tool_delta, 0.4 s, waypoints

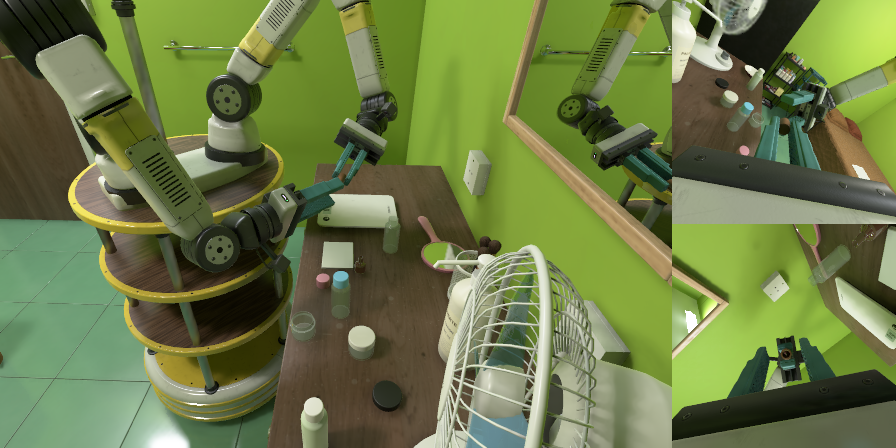R -7 365 641, 74 1 68, -32 89 33, 45. L 17 351 695, -36 26 -90, -87 -44 22, 16. Camera 573, 0 56 83, 100 -1 0

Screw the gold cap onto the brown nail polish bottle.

R519525476491516434500 L488468513519463500491
